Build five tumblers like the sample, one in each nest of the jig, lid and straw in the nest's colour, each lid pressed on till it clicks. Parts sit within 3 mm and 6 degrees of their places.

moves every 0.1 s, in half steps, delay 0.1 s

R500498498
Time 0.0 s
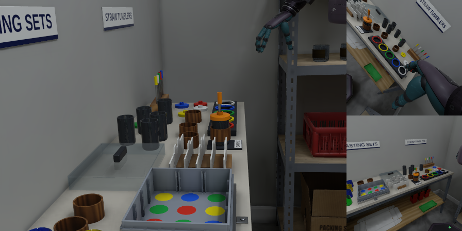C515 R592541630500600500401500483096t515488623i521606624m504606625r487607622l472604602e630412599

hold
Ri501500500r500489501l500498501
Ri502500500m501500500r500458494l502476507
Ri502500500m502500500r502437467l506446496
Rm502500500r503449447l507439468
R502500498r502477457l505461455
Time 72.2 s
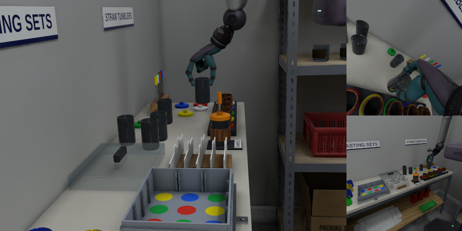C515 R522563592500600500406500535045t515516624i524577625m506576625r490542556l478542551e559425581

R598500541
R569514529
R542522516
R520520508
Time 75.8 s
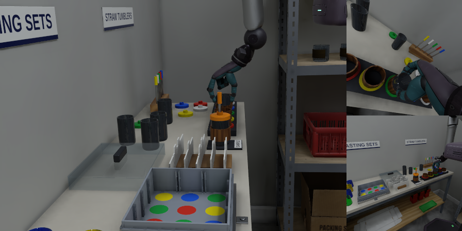C515 R538580599501600500406501535045t515516624i524576625m506576625r490542556l478542551e560441597

R502496499t500501500i500500501m500499500
Rt500498500i500502500m500502500
R502492499t500496500i500504500m500504500
R502476499t500490500i500511499m500511500r500499502l500499501
R498458496500498500500t500486500i500514500m500515500r500497503l501497503
R479440477500494500500t500490500i500510500r500499506l500499504
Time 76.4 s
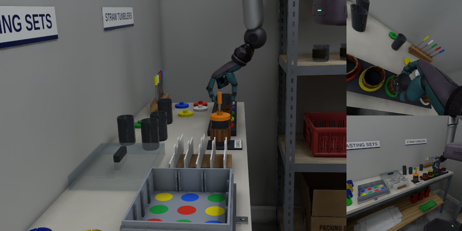C515 R538579599501600501406501535055t515511624i524582626m507581625r490542556l478542551e560440597

R452434455500490500500t500496500m500505500r500499504l500499503
R425446431498486501500r500500503l501499505
R406464416498484501500r500500502
R397480407500482500500r500500502l501500504
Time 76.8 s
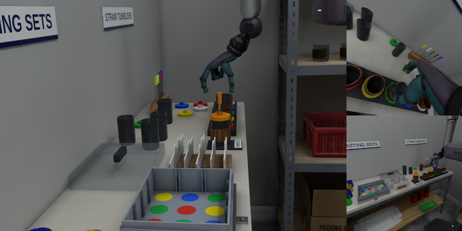C515 R532570594501600500405501531075t515501625i524592626m507592625r490540562l478539556e561431591

R395488402500480500500r500500502l500500502
R394490400501480502500r500500502
R394492400499480503500r500500502
R393494403499480503500
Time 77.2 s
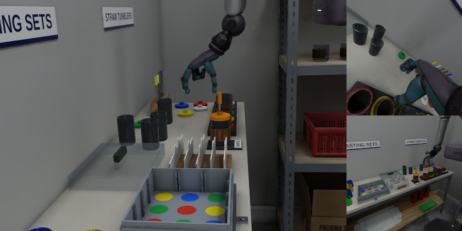C515 R515568579501600500402501521075t515501625i524592626m507592626r490540564l479539559e554429577

R393494403498480501500
R393496403500480500500
R396500403500482500500
R406510411500484500500
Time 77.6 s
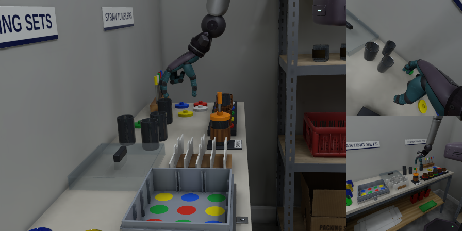C515 R497567563500600500400500510075t515501625i524592626m507592626r490540566l479539559e549430565

R420518424499488503500
R444526448499492503500
R468528469499494503500
R487522489
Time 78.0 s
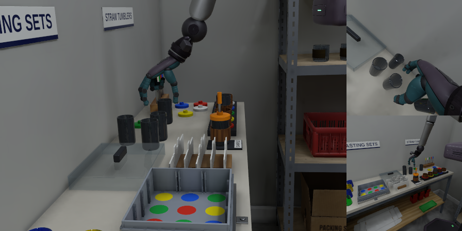C515 R483569550500600500400500502075t515501625i524592626m507592626r490540566l479539559e544436556

hold
R500504500500500500500
hold
hold
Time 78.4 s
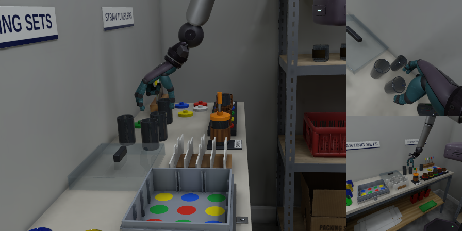C515 R481572548500600500400500500075t515501625i524592626m507592626r490540566l479539559e543439555

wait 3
R504498503
R502496504
hold
hold
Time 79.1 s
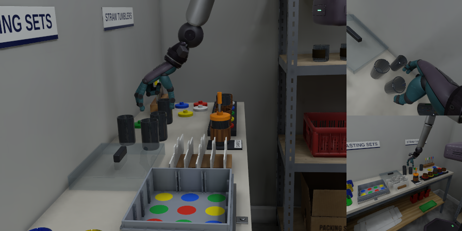C515 R481572548500600500400500501075t515501625i524592626m507592626r490540566l479539559e543439555

hold
R504508503t500504500i500496500m500495500
R504518503
R505532504t500504500i500496500m500495500
R502538504t500504500i500496500m500495500
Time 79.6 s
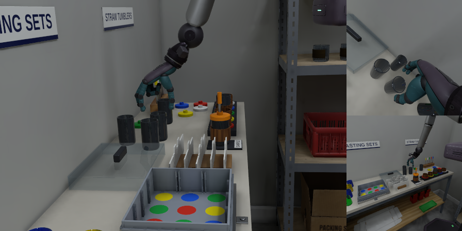C515 R481573549500600500400500501069t515504625i524589626m506588626r490540566l479539559e542440555

R502538504t500504500i500496500m500495500
R503532501t500504500i500496500m500495500
R503522501t499504500i500495500m500495500
R503514501t499504500m500495500
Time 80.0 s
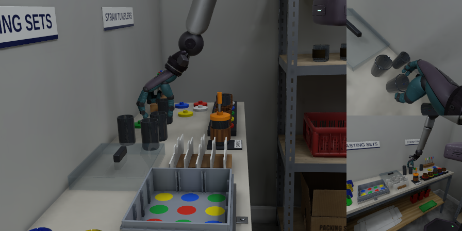C515 R481579549500600500400500501060t516508625i524584626m506582626r490540566l479539559e541445556

R503508501t500504500i500495500m500494500
Rt500504500i500495500m500494500
Rt500504500i500495500m500494500
Rt500499500i500494500m500499500
